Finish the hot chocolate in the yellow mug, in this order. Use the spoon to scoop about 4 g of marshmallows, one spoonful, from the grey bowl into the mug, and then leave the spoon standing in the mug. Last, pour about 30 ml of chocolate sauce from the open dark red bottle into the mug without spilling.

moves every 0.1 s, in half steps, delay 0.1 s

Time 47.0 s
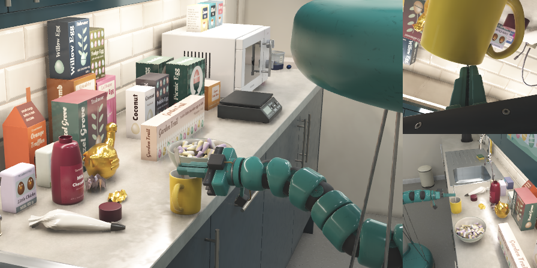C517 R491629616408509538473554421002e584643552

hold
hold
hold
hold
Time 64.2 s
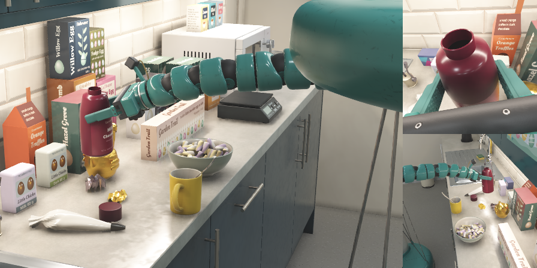C517 R437602637409537519515486598072e551569619

R477470437504488505500e491540491
R475466438503488506500
R488468468503492506500
R503480499504498505500
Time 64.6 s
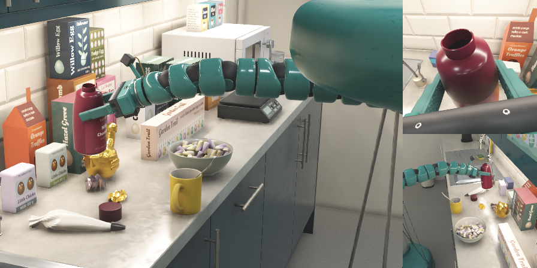C517 R433597627407534514509483598072e549573617

R517496523504504502500
R530518546501508498500
R542538557501510494500
R536532542e488682450
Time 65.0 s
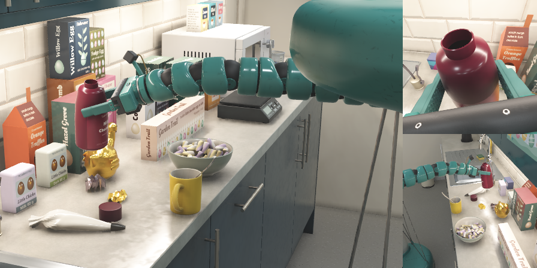C517 R437598634407534518512482598072e553578620

R528520529502506496500
R531532531
R538548539504508493500
R532540529
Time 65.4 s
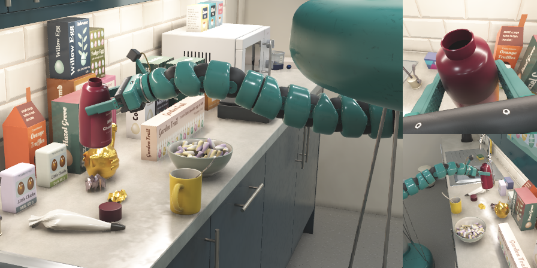C517 R439597635408534518512481597072e551595613

R516514509503502499500
R506494494504498502500e500508496
R511498497506498501500e504512493
R532496504513498500500e516520479
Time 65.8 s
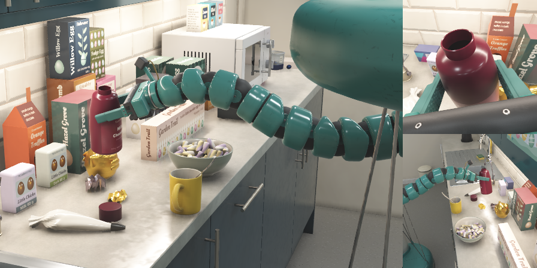C517 R443602638408535520513479597072e552599611

R552492510520496502500e523530462
R560494510522494501500e518538446
R566498513525494500500e515538440
R573500513528494499500e515532440
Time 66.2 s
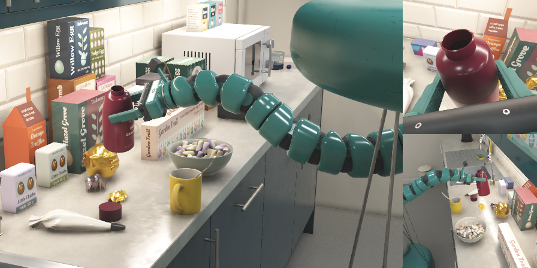C517 R453601640408532521510465593072e556606600

R577502513530494500500e519526444
R576504512531494501500e519526453
R574506511532494499500
R572516505533492498500
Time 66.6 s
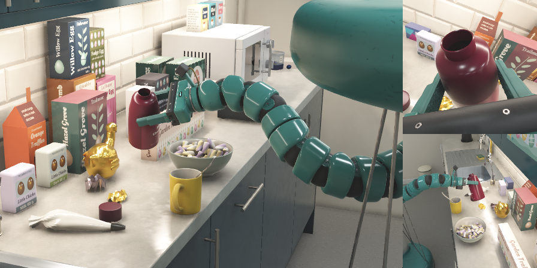C517 R470602644407528524506447584072e560612589

R568524496537492500500
R560538487538492498500e531596497
R550548479539492496500
R545550477543492496500
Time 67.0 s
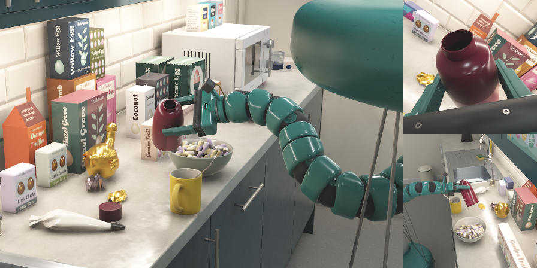C517 R483609644406524525501428570072e566626586

R536550476540494497500
R521532486538496501500
R508518493538498501500
R499506497535500503500
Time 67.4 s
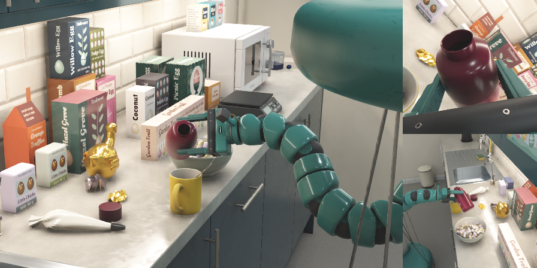C517 R490619641406517528497411546072e575641585

R498502499530500503500
R501504498522500501500
R501500498515500501500e508514502
R500498496508500502500
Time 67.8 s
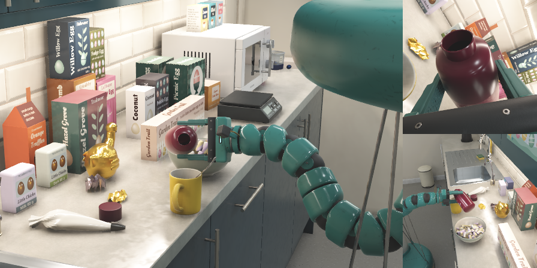C517 R490619641406511531498404528072e578646586

R501498498504500500500
hold
hold
hold
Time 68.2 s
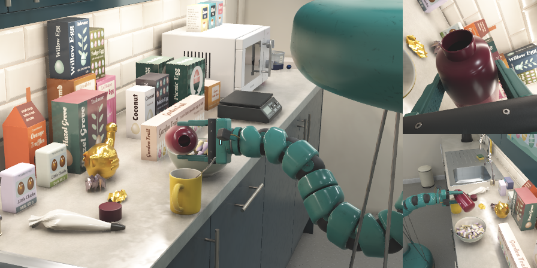C517 R490620641405510531498403525072e578646586

hold
hold
R499498497
hold
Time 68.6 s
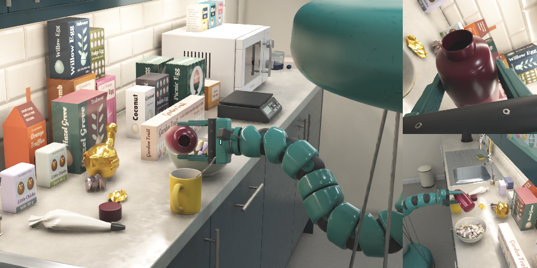C517 R490620641405510531498403526072e578646586

R499496497
hold
hold
R504496497511500501500
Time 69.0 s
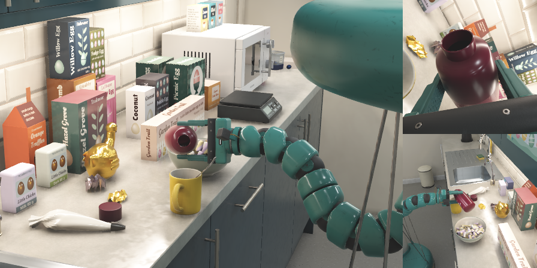C517 R490620641405510531498403526072e578646586

R506494497520500502500
R506496497521500503500
R504496497519500503500
R501498498515500501500
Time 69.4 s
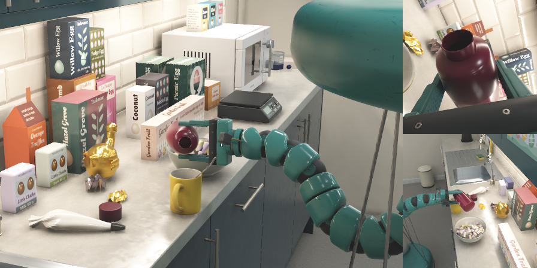C517 R491619641405505532499401514072e582650588

R499496497515500501500
R500496496515500501500
R500498496512500502500
R500498496509500500500
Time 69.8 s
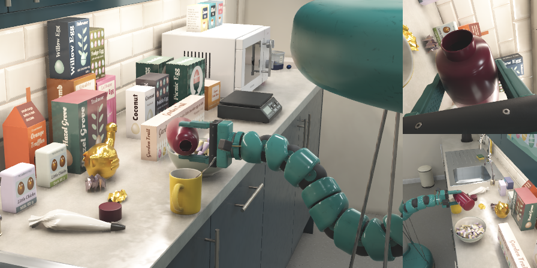C517 R491619641405501532500400504072e584652590

R499498497509500500500
hold
hold
hold
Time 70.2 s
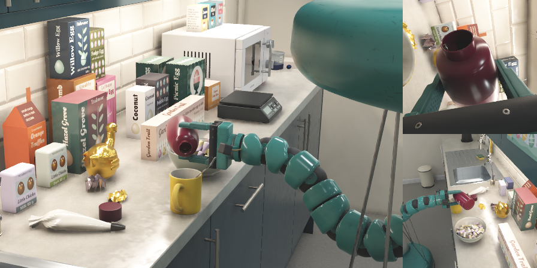C517 R490619641405500532500400500072e585653590

hold
hold
hold
hold
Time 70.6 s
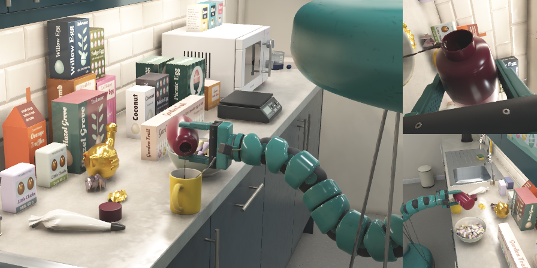C517 R490619641405500532500400500072e585653590

hold
hold
hold
hold
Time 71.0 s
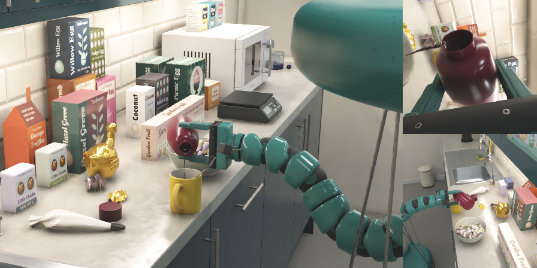C517 R490619641405500532500400500072e585653590

hold
hold
R500498496504500500500
R501496494507500499500
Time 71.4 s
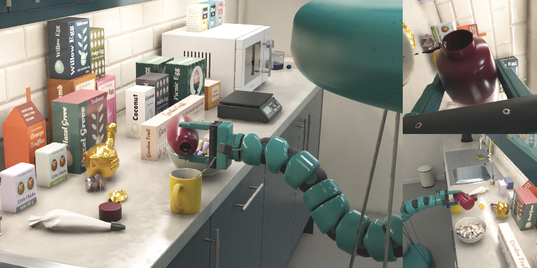C517 R490619641405500532500400500072e585653591

R502496496506500501500
R501496498
hold
hold
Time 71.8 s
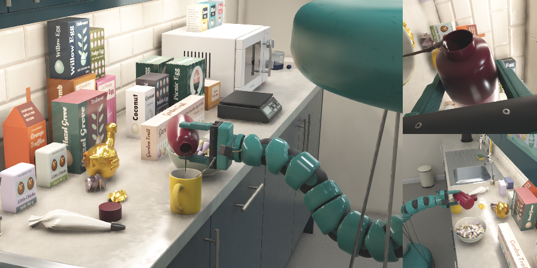C517 R491619641405498532501400497072e585654591

hold
hold
hold
hold
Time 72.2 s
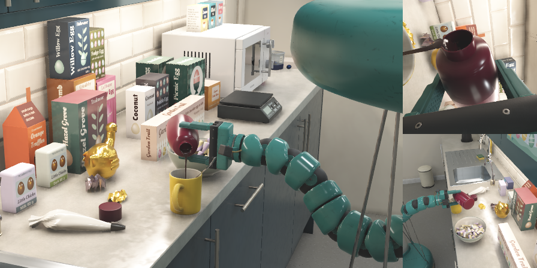C517 R491619641405498532500400497072e585654591

hold
hold
hold
hold
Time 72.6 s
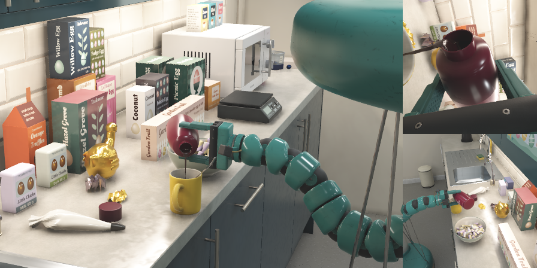C517 R491619641405498532500400497072e585654591

hold
hold
hold
hold
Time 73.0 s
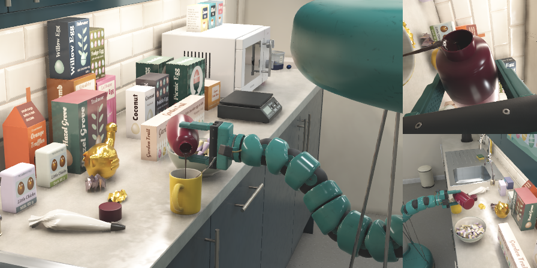C517 R491619641405498532500400497072e585654591

hold
hold
hold
hold
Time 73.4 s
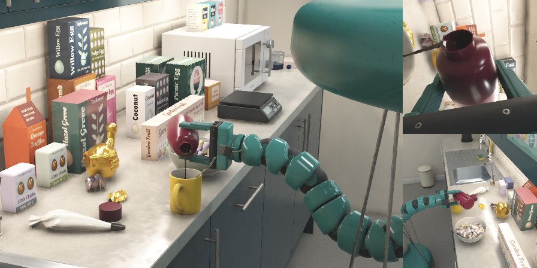C517 R491619641405498532500400497072e585654591

hold
hold
hold
R500498500487500500500e484484484
